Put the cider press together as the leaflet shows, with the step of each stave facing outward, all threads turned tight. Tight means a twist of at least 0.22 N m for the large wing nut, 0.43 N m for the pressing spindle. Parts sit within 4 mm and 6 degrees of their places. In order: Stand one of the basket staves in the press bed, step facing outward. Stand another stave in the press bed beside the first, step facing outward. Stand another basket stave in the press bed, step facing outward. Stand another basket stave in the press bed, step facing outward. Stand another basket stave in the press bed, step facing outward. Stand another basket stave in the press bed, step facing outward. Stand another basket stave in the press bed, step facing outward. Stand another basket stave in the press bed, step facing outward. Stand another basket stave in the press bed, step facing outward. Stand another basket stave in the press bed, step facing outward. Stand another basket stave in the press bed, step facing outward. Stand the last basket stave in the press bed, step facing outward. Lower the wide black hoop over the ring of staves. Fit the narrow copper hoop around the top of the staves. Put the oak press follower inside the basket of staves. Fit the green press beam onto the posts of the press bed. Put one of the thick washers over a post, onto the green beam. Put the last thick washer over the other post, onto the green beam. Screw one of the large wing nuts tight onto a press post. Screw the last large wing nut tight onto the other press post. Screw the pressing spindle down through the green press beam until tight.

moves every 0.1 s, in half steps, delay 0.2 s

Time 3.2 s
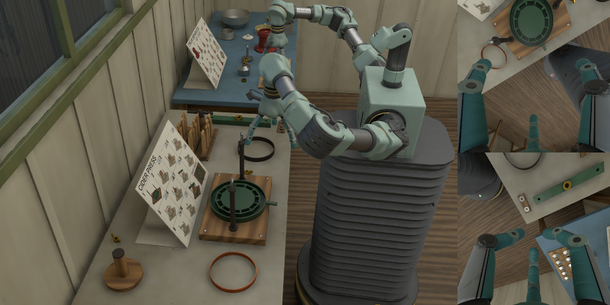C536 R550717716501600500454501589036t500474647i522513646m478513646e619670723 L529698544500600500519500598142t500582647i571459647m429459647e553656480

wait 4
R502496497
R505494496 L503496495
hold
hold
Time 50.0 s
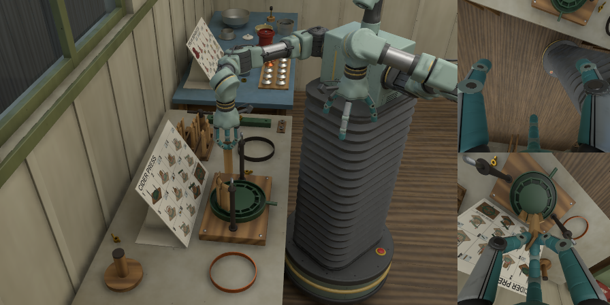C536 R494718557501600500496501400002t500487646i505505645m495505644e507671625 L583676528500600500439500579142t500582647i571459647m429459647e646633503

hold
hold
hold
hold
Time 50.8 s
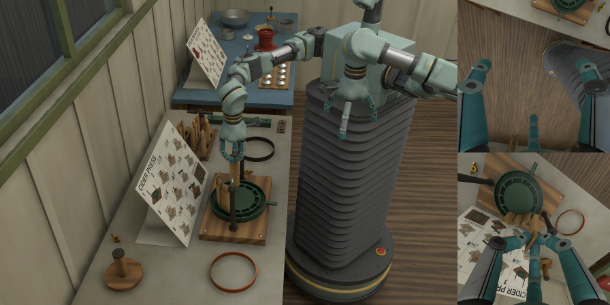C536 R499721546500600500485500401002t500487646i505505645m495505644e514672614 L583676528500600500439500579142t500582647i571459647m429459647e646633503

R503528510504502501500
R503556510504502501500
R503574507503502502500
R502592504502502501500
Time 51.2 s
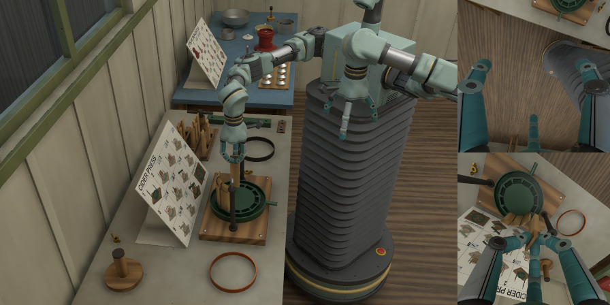C536 R499723546500600501484501401002t500487646i505505645m495505644e515673614 L583676528500600500439500579142t500582647i571459647m429459647e646633503

R502596504
R502588504
R501574506
R500554503
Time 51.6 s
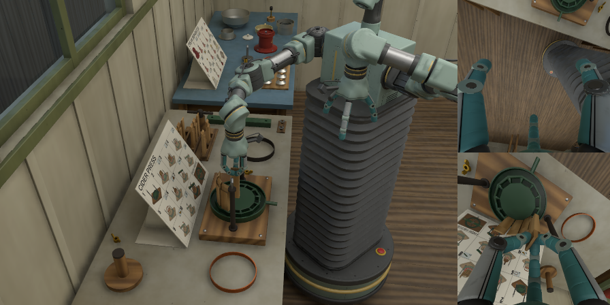C536 R499738546500600503483503402002t500487646i505505645m495505644e516682614 L583676528500600500439500579142t500582647i571459647m429459647e646633503

R500542503
R502534504e510514492
R502532504
R502530504
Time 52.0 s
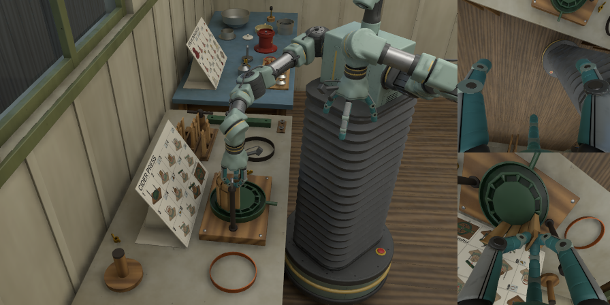C536 R499750546500600503483503402002t500487646i505505645m495505644e517690613 L583676528500600500439500579142t500582647i571459647m429459647e646633503

R502530504
R502520504
hold
hold
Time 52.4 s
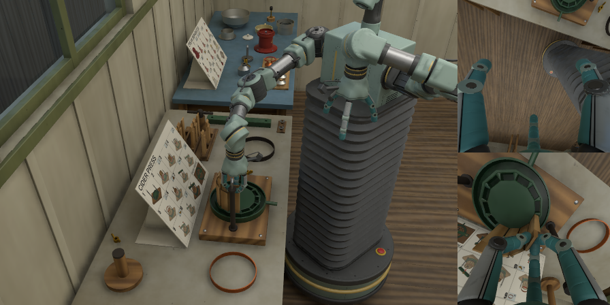C536 R499756546500600503483503402002t500487646i505505645m495505644e518692613 L583676528500600500439500579142t500582647i571459647m429459647e646633503

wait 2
R501498506
R501498508
R500498510
hold
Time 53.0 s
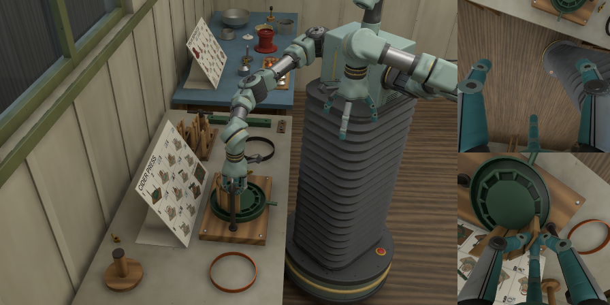C536 R499757546500600503483503402002t500487646i505505645m495505644e518693613 L583676528500600500439500579142t500582647i571459647m429459647e646633503

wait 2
Rt500515492i483489487m516489488
R502500504t500503499i497498498m503498498
R502498504t500499500i501501500m499501500
R502492504t500498500i502501500m498501500
R502470504t500497500i503501500m497501500
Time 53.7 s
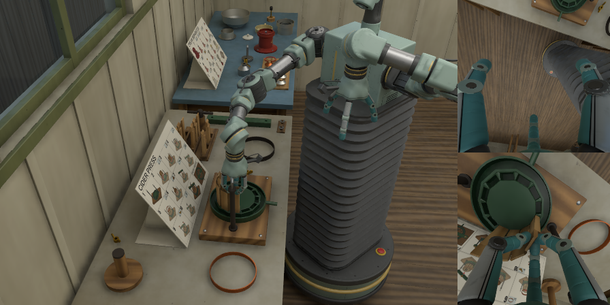C536 R499757547500600503483503402004t500486647i506506646m494506645e518693614 L583676528500600500439500579142t500582647i571459647m429459647e646633503

R500438503t500494499i507503499m494503500
R500406503t500487499i514507500m487506501
R501388506t500491500i513506501m488505502
R501376506m491504501
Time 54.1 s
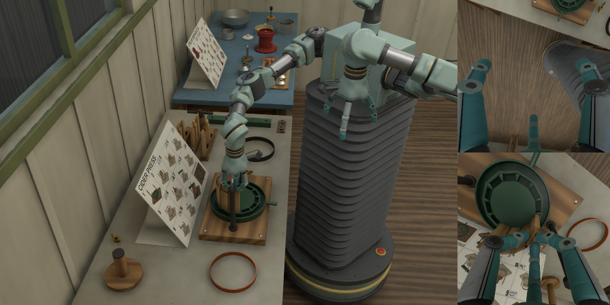C536 R499751547500600503483503402015t500481646i511508645m490508645e517691614 L583676528500600500439500579142t500582647i571459647m429459647e646633503

R499374512500498500500m495502501
R491388537500488500500
R480414569500478500500t500501500
R469456600500468500500
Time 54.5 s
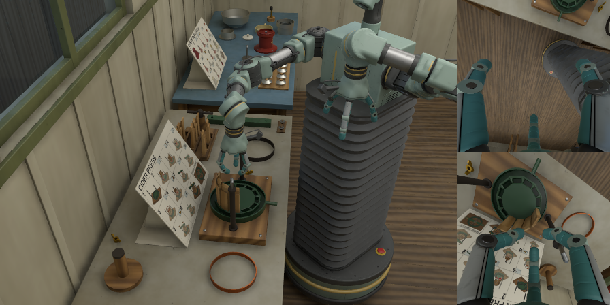C536 R499731548499600503484503401035t500473647i522513647m479513646e514678615 L583676528500600500439500579142t500582647i571459647m429459647e646633503

R461490617498462499500
R460514626500458497500
R460520626500456497500
R461520624501456498500
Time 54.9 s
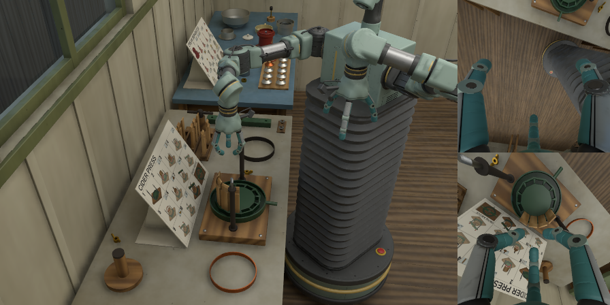C536 R493723564499600502503502400035t500474646i522513647m478513647e504672630 L583676528500600500439500579142t500582647i571459647m429459647e646633503

R461520624500458500500
R461520624500458500500
R461522624500458500500
R461522624501458498500
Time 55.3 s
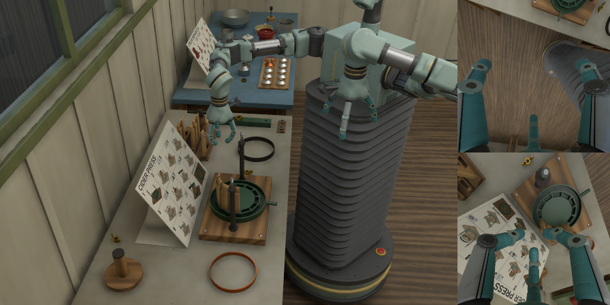C536 R486727586499600501529502404035t500474646i522513647m478513647e496674652 L583676528500600500439500579142t500582647i571459647m429459647e646633503

R461522624501458498500
R461520624501458498500
R460520623500458500500
R460520623500456500500
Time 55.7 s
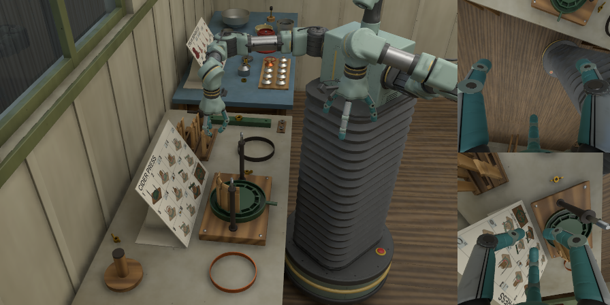C536 R479732608499600501553501415035t500474646i522513647m478513647e494675674 L583675528500600500439500579142t500582647i571459647m429459647e646633503

R460522623500456500500
R462524623500458500500
R462524623500458500500
R462526620500458500500
